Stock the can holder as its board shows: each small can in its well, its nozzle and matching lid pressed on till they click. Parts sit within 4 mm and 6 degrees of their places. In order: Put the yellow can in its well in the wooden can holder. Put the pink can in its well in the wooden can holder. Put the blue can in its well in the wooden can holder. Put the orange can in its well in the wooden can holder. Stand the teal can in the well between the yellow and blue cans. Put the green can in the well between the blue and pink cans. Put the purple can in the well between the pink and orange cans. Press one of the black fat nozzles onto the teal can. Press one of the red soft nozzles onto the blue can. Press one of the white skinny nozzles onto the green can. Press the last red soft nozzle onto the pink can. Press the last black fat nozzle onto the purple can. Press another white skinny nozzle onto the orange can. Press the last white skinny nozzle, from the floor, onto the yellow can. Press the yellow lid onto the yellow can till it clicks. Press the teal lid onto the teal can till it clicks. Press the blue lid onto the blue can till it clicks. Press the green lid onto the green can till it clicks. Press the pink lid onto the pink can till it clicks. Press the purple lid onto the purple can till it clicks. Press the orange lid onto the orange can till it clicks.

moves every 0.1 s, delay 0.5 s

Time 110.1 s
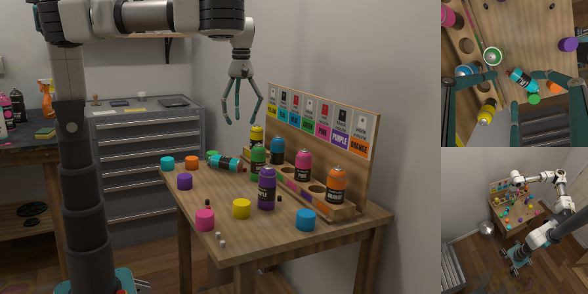C519 R517572542500600500406500534074t500456699i537521700m463521699e501487451

R471536525501470500500
R480525517501480500500
R489514509
hold
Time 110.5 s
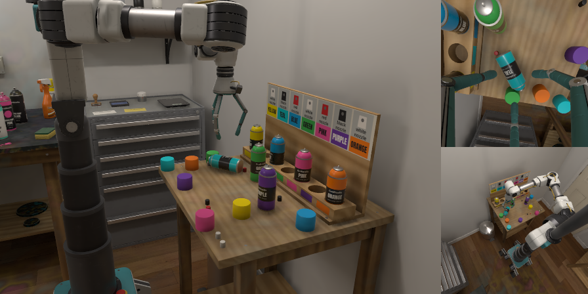C519 R504588553500600499401500487076t500456699i538522700m461522699e503494463

hold
hold
hold
hold
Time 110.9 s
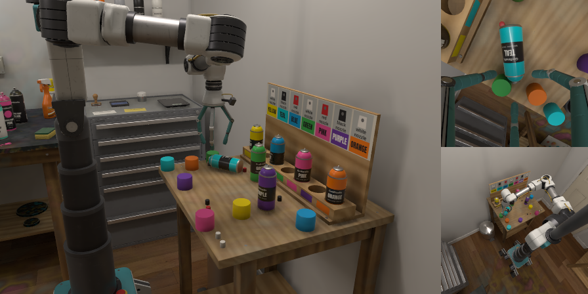C519 R496600561500600500410500456076t500456699i538522700m461522699e503502473

hold
R499500500
Re500498500
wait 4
R499499500500503500500
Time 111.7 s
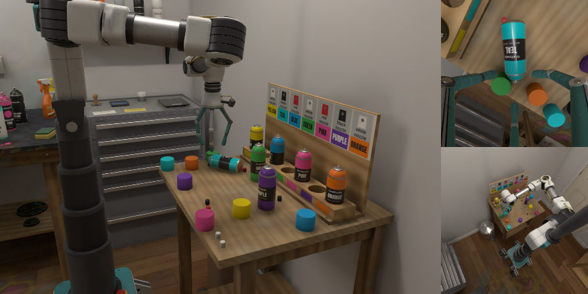C519 R495601562500600500411500454076t500456699i538522700m461522699e503503474

R499499500500507500500
R499500500500510500500
R499500501500512500500
R499500501499512499500
R499500501499513499500
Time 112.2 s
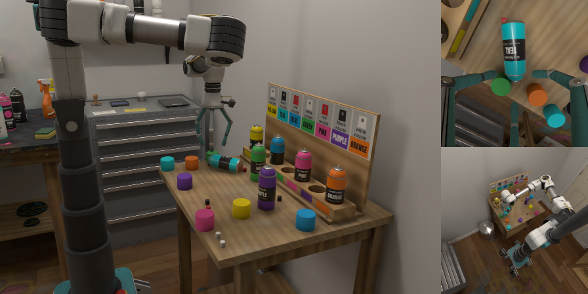C519 R495601561500600500411500454076t500456699i538522700m461522699e503502474

R499500500500513499500
R499500500500513500500
R499500500500512500500
R498500500500512500500
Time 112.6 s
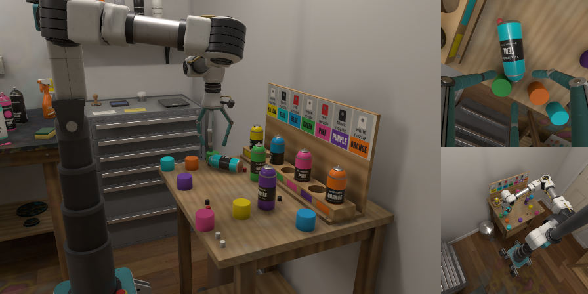C519 R495601561500600500407500462076t500456699i538522700m461522699e503503474

R498501501500513500500
R498501501500513500500
R499501500500513500500
R499500500500513500500
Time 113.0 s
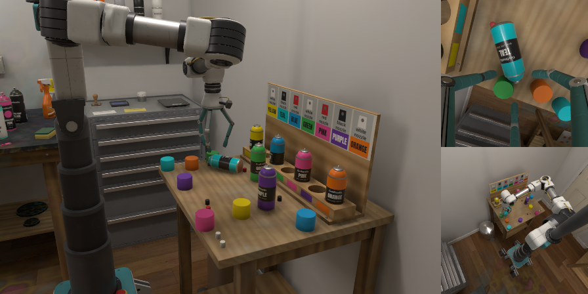C519 R495601561500600500403500476076t500456699i538522700m461522699e503504474

R499500500500513500500e500501498
R498500500500512500500
R498500500500512500500
R498500501500512500500
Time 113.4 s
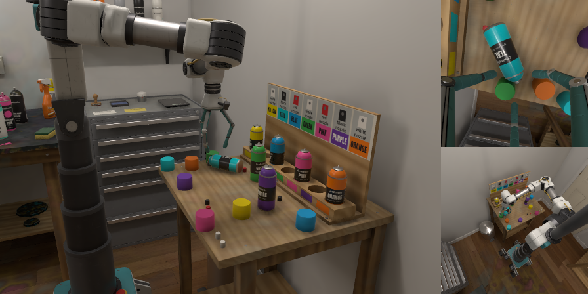C519 R495602561500600500401500489076t500456699i538522700m461522699e503505473

R499501501500513500500
R499501501500513500500
R499501500500513499500
R499500500500513499500
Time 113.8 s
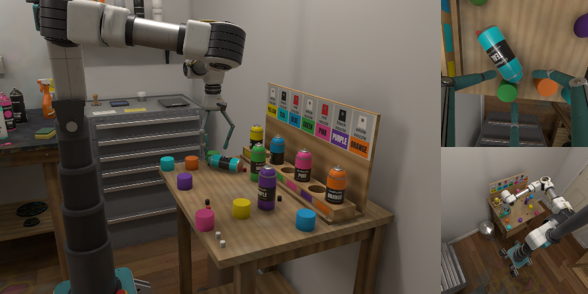C519 R495602561500600500400500503076t500456699i538522700m461522699e503506473

R499500500500512500500
R499500500500512500500
R499501500500513500500
R498501500500513500500
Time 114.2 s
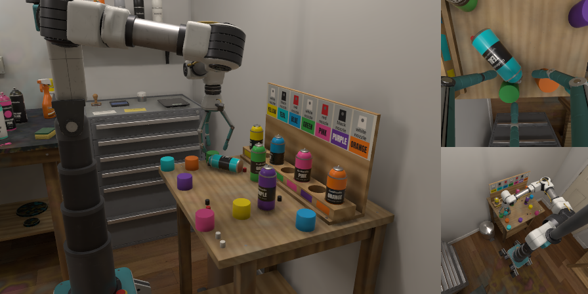C519 R495603561500600500401500517076t500456699i538522700m461522699e503507473

R498500501500513500500
R499500501500512500500
R499500501500512500500e500500500
R499501500500513500500
